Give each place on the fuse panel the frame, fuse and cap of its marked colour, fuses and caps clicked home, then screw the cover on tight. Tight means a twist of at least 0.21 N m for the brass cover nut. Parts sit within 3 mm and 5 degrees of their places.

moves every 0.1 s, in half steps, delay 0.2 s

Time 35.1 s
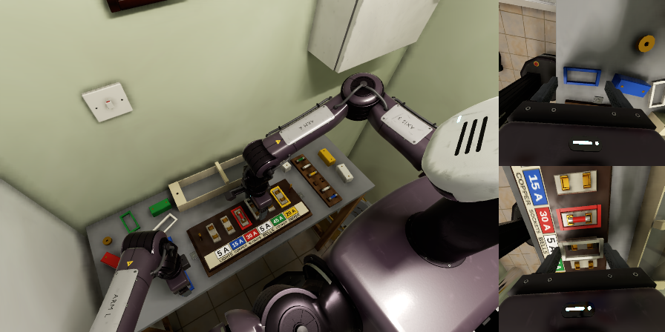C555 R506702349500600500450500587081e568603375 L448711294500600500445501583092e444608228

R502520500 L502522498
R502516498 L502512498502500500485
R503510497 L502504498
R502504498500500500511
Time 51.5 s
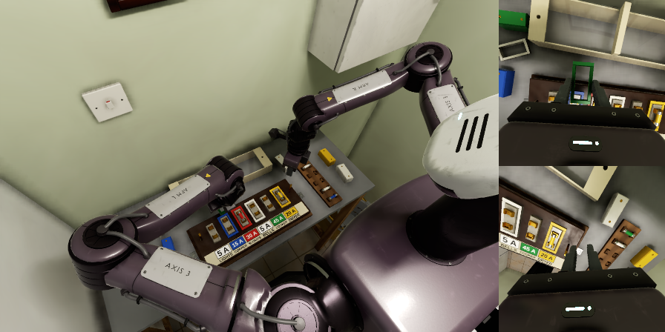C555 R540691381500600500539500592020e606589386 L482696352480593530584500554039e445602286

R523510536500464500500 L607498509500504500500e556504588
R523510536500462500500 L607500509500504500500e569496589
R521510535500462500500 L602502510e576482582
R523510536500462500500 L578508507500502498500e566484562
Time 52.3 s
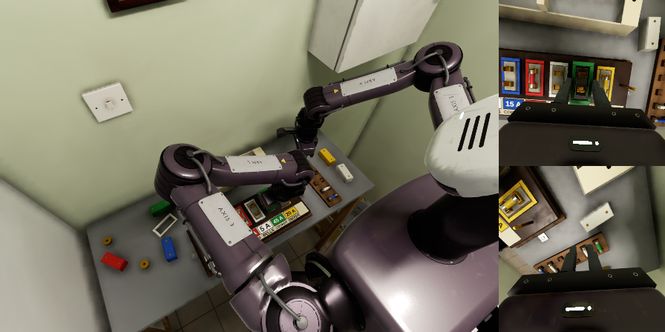C555 R550697399500600500482500598020e613590386 L518699356482593531587500550039e469599317

R519512533500464500500e502514502
R516518528500470500500e501526504
R516526520500476500500
R510526512502484500500
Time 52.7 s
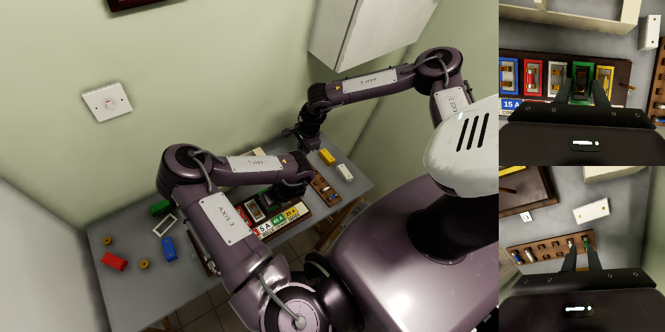C555 R554701406500600500457500590020e616594387 L518699356482593531587500550039e469599317

R505524505502492500500
R500514500500496500500
hold
hold
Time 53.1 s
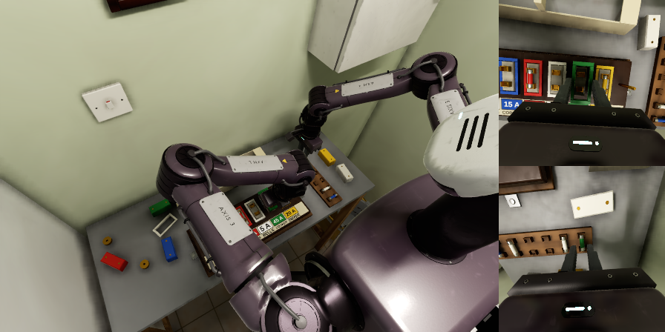C555 R555706409500600500449500586020e615596387 L518699356482593531587500550039e469599317

hold
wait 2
R497496495 L497500495
hold
hold
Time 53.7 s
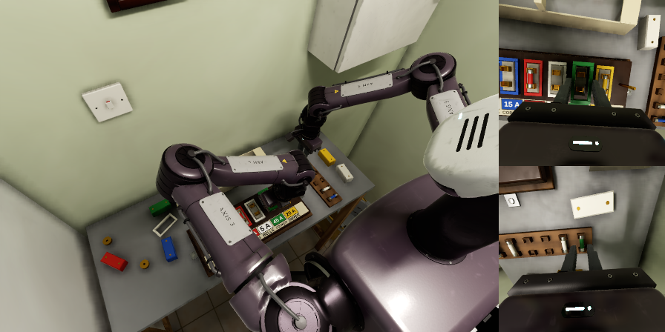C555 R555706408500600500449500586020e615596387 L518699356482593531587500550039e469599317

R498498498
hold
hold
hold
hold
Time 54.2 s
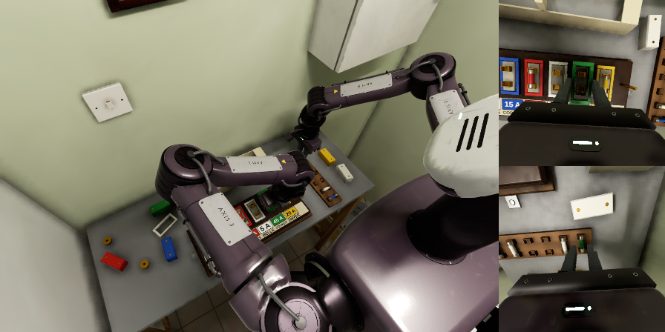C555 R555706408500600500449500586020e615596387 L518700356482593531587500550039e469599317

hold
R501510496 L498510498
R501522496e495522503 L499520496
R500526498e497528503 L499524496
R500522498e495528503 L498522498
R500516498 L500520498
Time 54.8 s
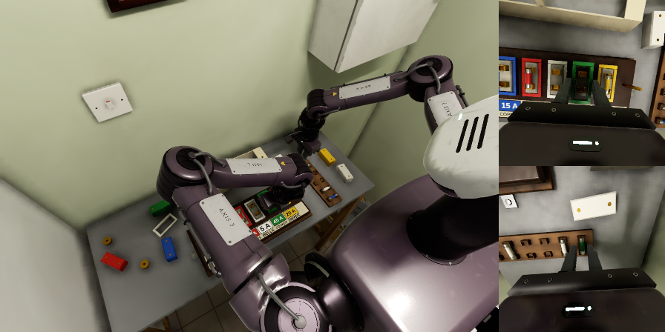C555 R555710408500600500449500586020e615600388 L517703356482593531587500550039e469602317

R501512496 L500516498
R499508496 L498510498
L499506496500500500510
L501502496500500500505
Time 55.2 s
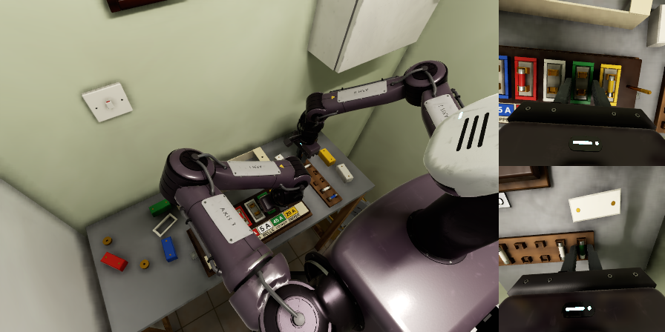C555 R555713408500600500449500586020e614602388 L518707356482593531587500550039e469604317

hold
hold
hold
hold
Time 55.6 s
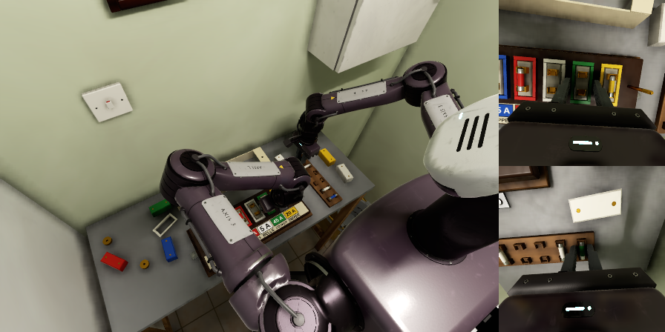C555 R555713408500600500449500586020e614603388 L518708356482593531587500550048e469604318

R500498498502500500480
L498498498
hold
hold
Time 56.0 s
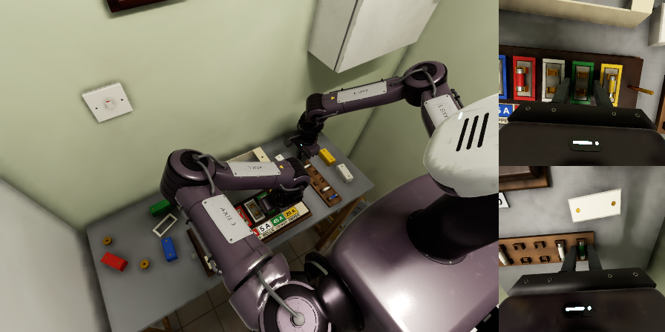C555 R555713408499600500449499586018e615602388 L518708356482593531587500550044e469604318

hold
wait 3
R497482493500504500500 L501486496
R494464489500508500500 L499470496
R488456481500512500500 L493450496
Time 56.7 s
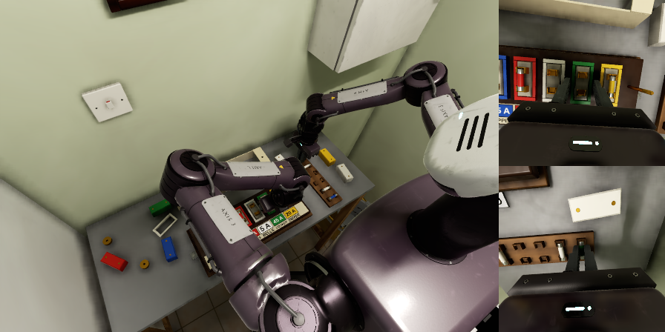C555 R555713408500600500450499586009e615602388 L517707356482593531587501550044e469604317

R483460474500520498500 L483438494500498498540
R477470466500528498500 L463444490497494497540
R472484459500532500500 L441462487495492497540
R469490456500534500500 L419482484493490494540
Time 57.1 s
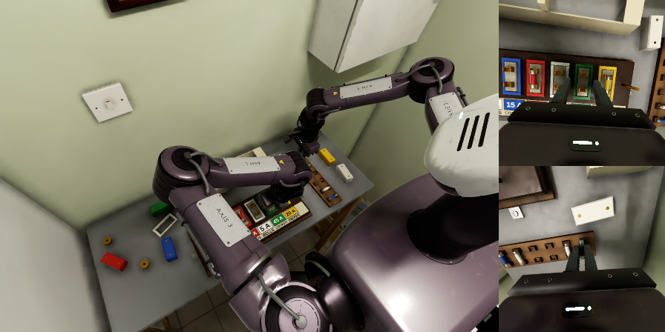C555 R552704404500600501461499592009e615599388 L515696355482594530586500551044e464597312

R469492454498536500500 L404496481491488494540e440492427
R469492454500536500500 L396504477489488494540e447494425
R471492455500536500500 L396506479489488494540
R473492455500536500500 L396508479490488492527
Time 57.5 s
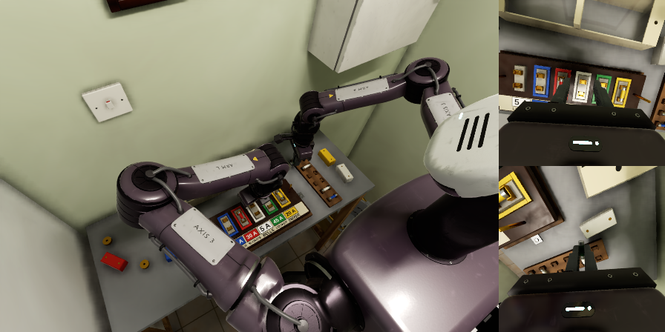C555 R545702395500600500487500599009e611601388 L496693352484596523582500558059e451594297

R471492455500536500500 L394508479492486492500
R470492459500536500500 L396506479491486494500
R471492457500536500500 L396506481491486494500
R473492455500536500500e466500497 L396506481492486492500e488502461
